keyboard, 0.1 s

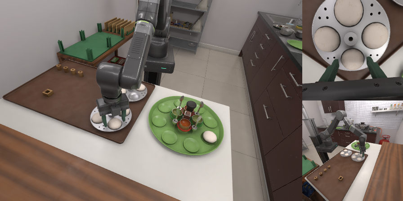R -103 513 422, 0 100 0, 90 0 44, 66. Base. Camera 552, 7 67 74, 100 -10 0

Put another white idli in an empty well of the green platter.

> f2
